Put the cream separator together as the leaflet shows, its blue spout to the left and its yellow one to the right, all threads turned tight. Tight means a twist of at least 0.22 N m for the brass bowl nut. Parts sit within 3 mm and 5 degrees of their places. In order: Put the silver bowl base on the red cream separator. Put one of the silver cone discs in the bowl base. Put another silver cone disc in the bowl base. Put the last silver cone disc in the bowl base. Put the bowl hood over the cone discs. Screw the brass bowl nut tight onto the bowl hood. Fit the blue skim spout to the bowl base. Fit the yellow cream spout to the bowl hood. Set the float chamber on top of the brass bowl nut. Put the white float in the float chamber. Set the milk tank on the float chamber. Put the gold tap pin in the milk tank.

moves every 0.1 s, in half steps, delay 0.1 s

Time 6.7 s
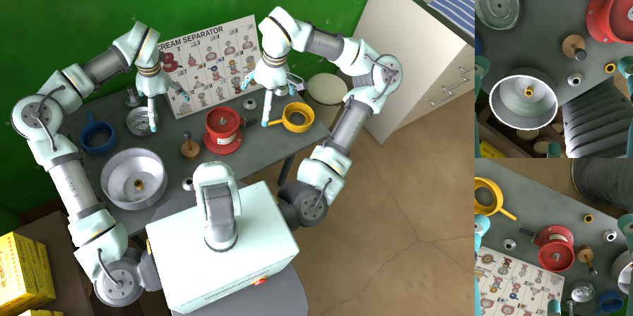C561 R524674397500600500408500461142t500418647i571541647m429541647e588641389 L444688400500600500592500539142t500582647i571459647m429459647e400634345

R499498496 L499498496
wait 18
B500500495
B500499482
B500498466
B501496451
B501496440
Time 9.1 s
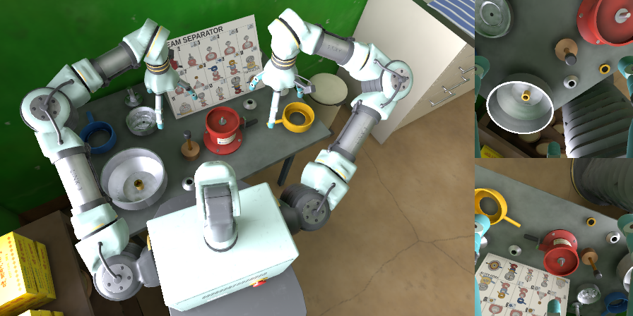C561 R531674395500600500406500467142t500418647i571541647m429541647e594641384 L452688404500600500594500533142t500582647i571459647m429459647e404634350

B501495433
B501495432
B501496436
B500497445
B500497459
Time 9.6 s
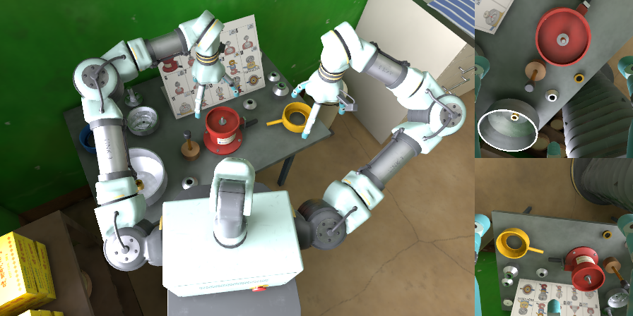C561 R559675385499600500400499491142t500418647i571541647m429541647e616641360 L484688412500600500600500510142t500582647i571459647m429459647e423634371

B500498476
B500499488
B501500486
B503500472
B505500456
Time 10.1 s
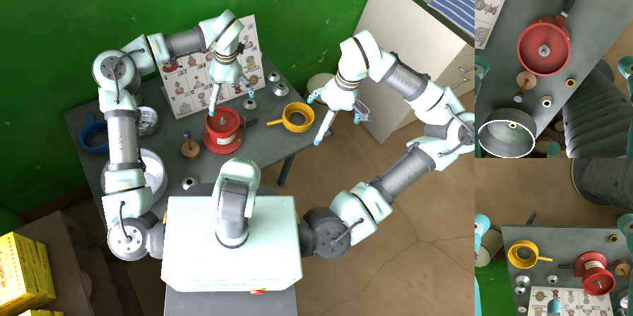C561 R567674380500600500400500499142t500418647i571541647m429541647e623641348 L495688413500600500600500501142t500582647i571459647m429459647e432634379

B506500443
B507500435
B508500431
B507500433
B506500440
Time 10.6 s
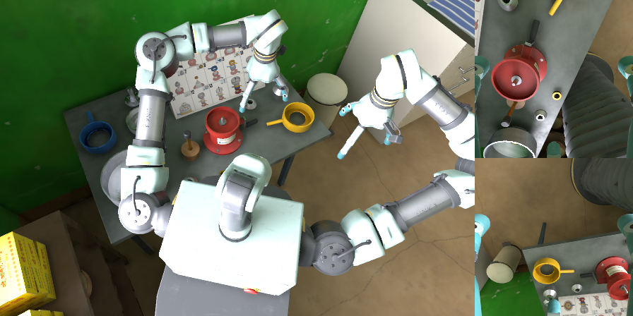C561 R586674366499600500402500522142t500418647i571541647m429541647e633641324 L523688414500600500598500479142t500582647i571459647m429459647e453634394

B505500451
B504500465
B502500482
hold
hold
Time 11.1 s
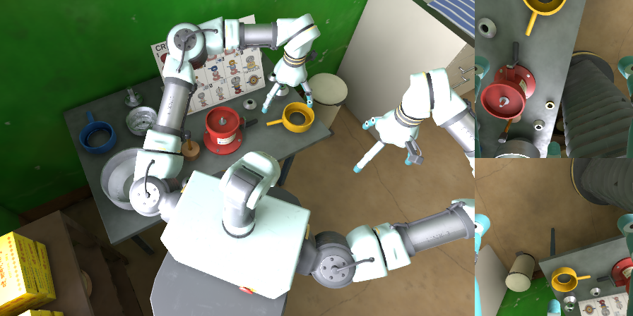C561 R596674355499600500406499534142t500418647i571541647m429541647e637641305 L540688412500600500594500466142t500582647i571459647m429459647e470634402

R496496499
hold
hold
L475502507500498500500t500494500i495503500m505503500
L448504516500496500500t500488500i489506500m511506500
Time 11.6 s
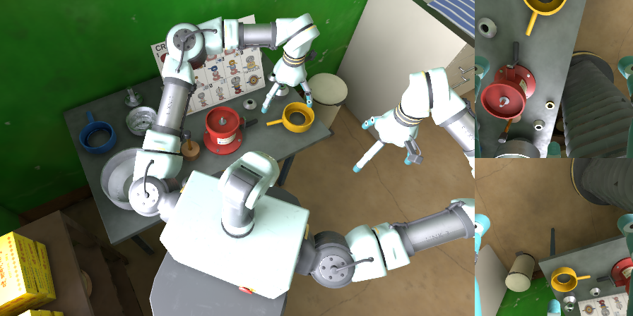C561 R595674356500600500406500534142t500418647i571541647m429541647e637641305 L539688412500600500594500466142t500582647i571459647m429459647e470634402

L413510530500492500500t500488500i490506500m510506500
L388512539500490500500t500491500i491505500m509505500
L371516545500488500500t500494500i491506500m509506500
L364516547500486500500t500495500i490506500m510506500
L364518547500486500500t500495500i490505500m510505500
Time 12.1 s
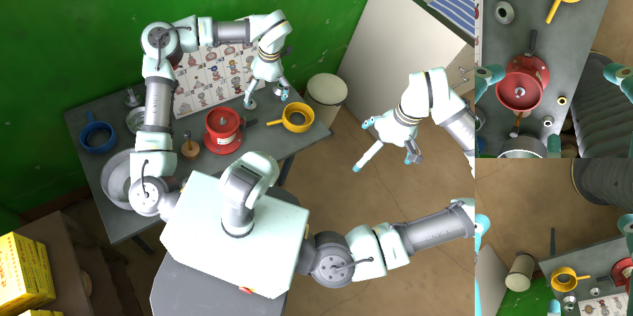C561 R595674356500600500406500534142t500418647i571541647m429541647e637641305 L521691419500600500596500472114t500566647i555468647m445468647e454636405

L364516547500486500500t500493500i490505500m510505500
L362518548500486500500t500493500i490506500m510506500
L362518548500488500500t500492500i490506500m510506500
L362518548500488500500t500492500i490506496m510506496
L362518548501488502500t500491499i490506491m510506491
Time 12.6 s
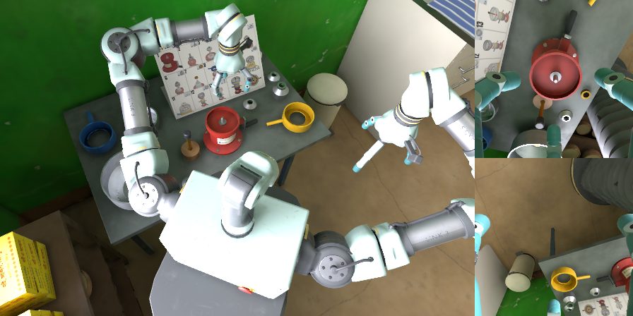C561 R595674356500600500406500534142t500418647i571541647m429541647e637641305 L493695429501600500598499481084t500556647i541476647m459476647e430640404

L362518548501486502500t500491500i493504493m507504493
L364520547501486502500t500490497i496502494m504502494
L364522547500486500500t500488492i498501497m502501497
L366524547500486500500t500490494i497502499m503502499
L364526549500486500500t500489500i487508494m513508494
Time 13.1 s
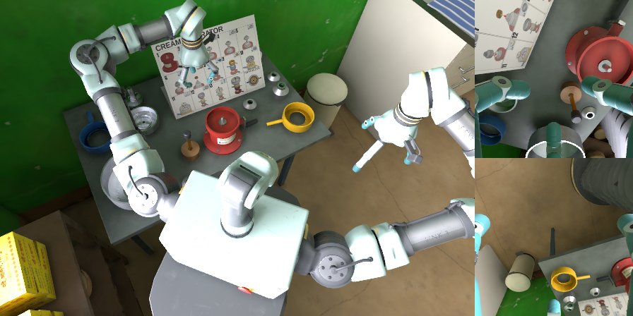C561 R595674356500600500406500534142t500418647i571541647m429541647e637641305 L466699438500600500600500490058t500539642i531482637m469482637e410644398

L366528547501488502500t500499499i500500499m500500499
L366530547501488502500t500497497i498501499m502501499
L368532546501488502500t500502496i506496501m494496501
L368534546501486502500t500501497i504497501m496497501
L368538546501486502500i504498501m496498501
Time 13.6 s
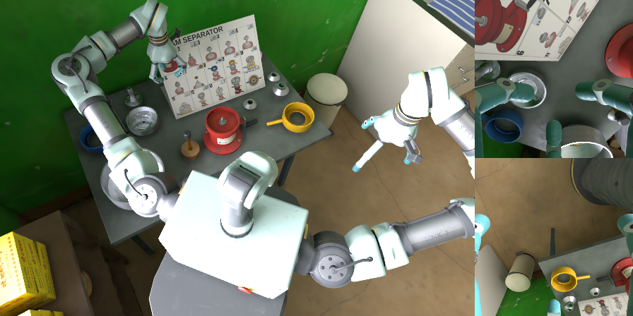C561 R595674356500600500406500534142t500418647i571541647m429541647e637641305 L439706448500600500600500499050t500534638i528484636m472484636e398650392

L369542546500486500500
L371548545500486500500
L375556544502486501500
L379562541502488501500
L388574539502488501500
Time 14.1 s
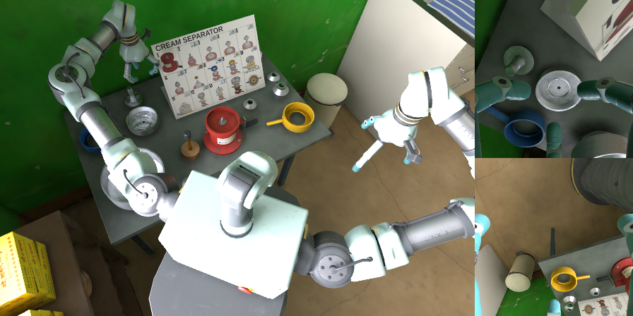C561 R595674356500600500406500534142t500418647i571541647m429541647e637641305 L413716458500600499600500509055t500535637i531482637m469483637e393657390

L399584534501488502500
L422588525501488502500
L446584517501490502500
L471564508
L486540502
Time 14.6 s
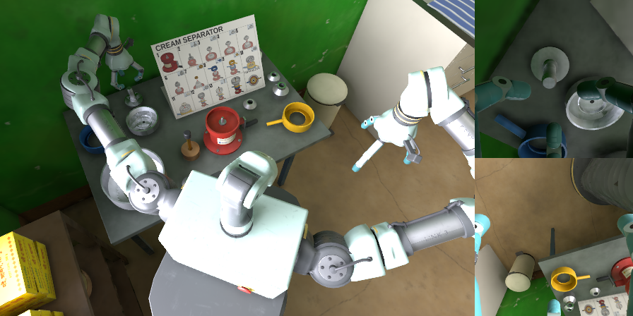C561 R595674356500600500406500534142t500418647i571541647m429541647e637641305 L396733464500600499599500517055t500535637i531482637m469482637e395666393

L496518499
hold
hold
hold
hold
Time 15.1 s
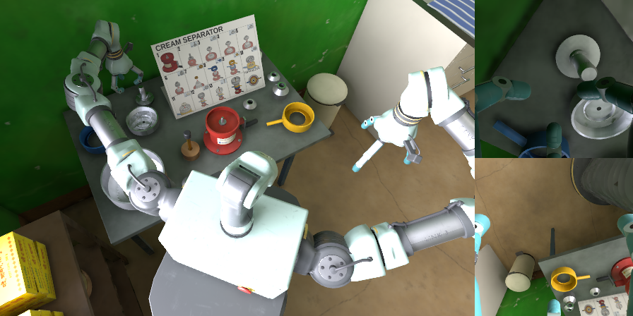C561 R595674356500600500406500534142t500418647i571541647m429541647e637641305 L394737464500600499598500517055t500535637i531482637m469482637e396669394

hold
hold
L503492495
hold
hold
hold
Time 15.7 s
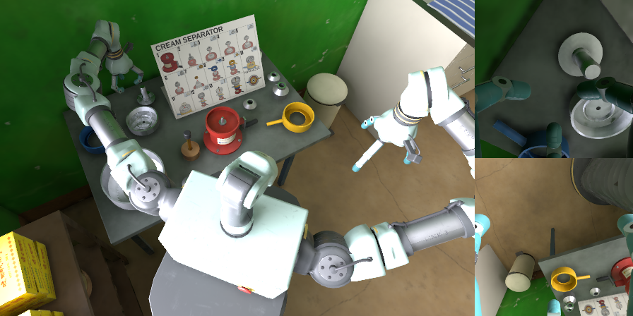C561 R595674356500600500406500534142t500418647i571541647m429541647e637641305 L395736464500600499598500517055t500535637i531482637m469482637e396668394

hold
L523496500
L544496502502500499500
L564496507
L571498508
L557498505
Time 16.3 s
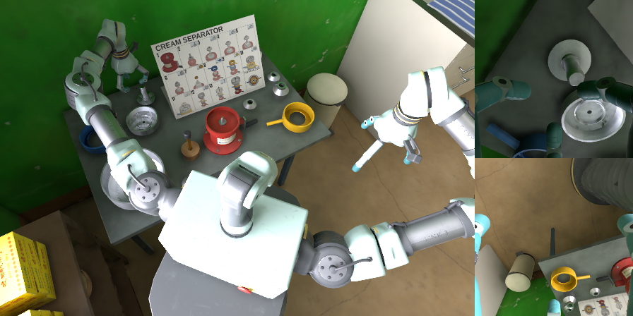C561 R595674356500600500406500534142t500418647i571541647m429541647e637641305 L402736465500600500598500517055t500535637i531482637m469482637e397668395

L540498502
hold
hold
L503496497
hold
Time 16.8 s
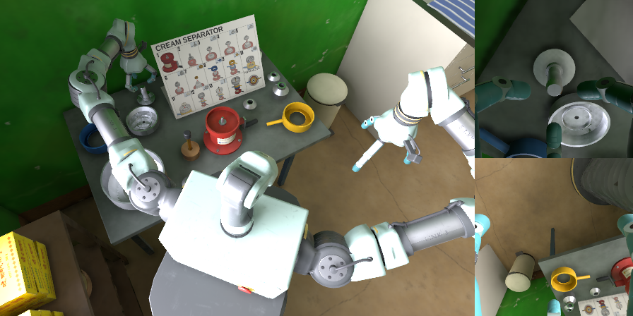C561 R595674356500600500406500534142t500418647i571541647m429541647e637641305 L407737466500600500598500517055t500535637i531482637m469482637e399668396

hold
L487496489
L472498483
L466498480
R499498496 L473498485
L485496490
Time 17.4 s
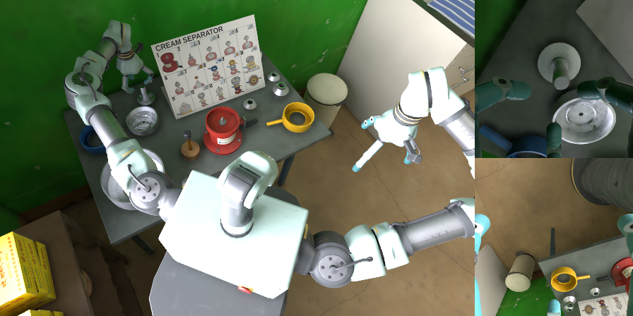C561 R595674356500600500406500534142t500418647i571541647m429541647e637641305 L404737464500600500598500517055t500535637i531482637m469482637e396668394

hold
hold
hold
hold
L516496506
L530496512
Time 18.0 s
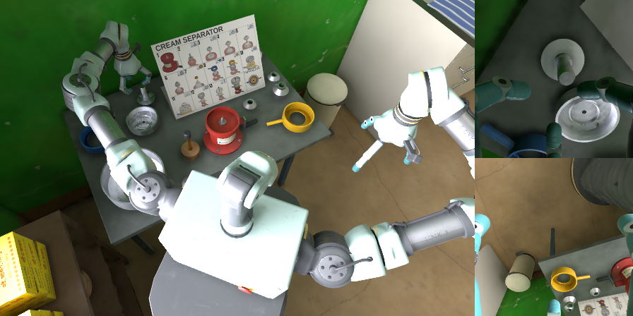C561 R595674356500600500406500534142t500418647i571541647m429541647e637641305 L402737463500600500598500517055t500535637i531482637m469482637e395668393

L535496515
L528496511
hold
hold
hold
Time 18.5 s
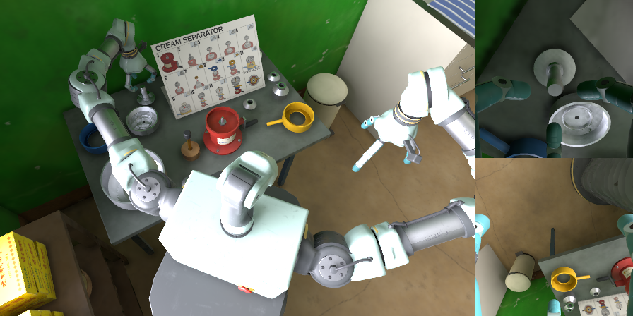C561 R595674356500600500406500534142t500418647i571541647m429541647e637641305 L407737466500600500598500517055t500535637i531482637m469482637e399668396

hold
hold
hold
Rt500508500i493496500m507496500 L501514498498500501500t500494496i496502496m504502496
Rt500512500i490494500m510494500 L501530498
Rt500511500i490494500m510494500 L501550498i496502497m504502497
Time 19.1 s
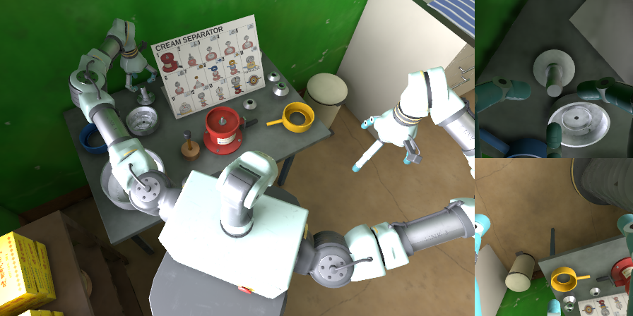C561 R595674356500600500406500534142t500420647i569540647m431540647e637641305 L407737466500600500598500517053t500534636i530483636m470483636e399668396

Rt500509499i491495499m509495499 L501558498t500499499i496502499m504502499
Rt500506500i491495500m509495500 L501554498t500500499i495503499m505503499
Rt500505500i491495500m509495500 L501542498i495503500m505503500
Rt500505500i490494500m510494500 L501524498t500498500i496503500m504503500
Rt500507500i490494500m510494500 Lt500498500i496503500m504503500
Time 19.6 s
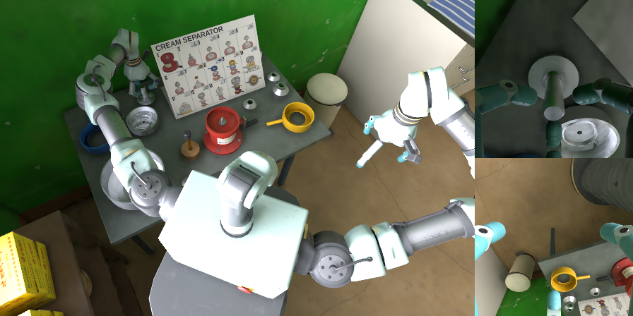C561 R595674356500600500406500534110t500435647i553531647m447531647e637641305 L408748466500600499598500517040t500530633i523487633m477487633e400673398

Rt500508500i491495500m509495500 Lt500495500i495503500m505503500
Rt500508500i496498500m504498500 Lt500495500i495502500m505502500
Rt500508500i497498500m503498500 Lt500495500i495502500m505502500
Rt500501500i499499500m501499500 Lt500496500i495502500m505502500
Rt500502500i490495499m510495499 Lt500496500i496503500m504503500
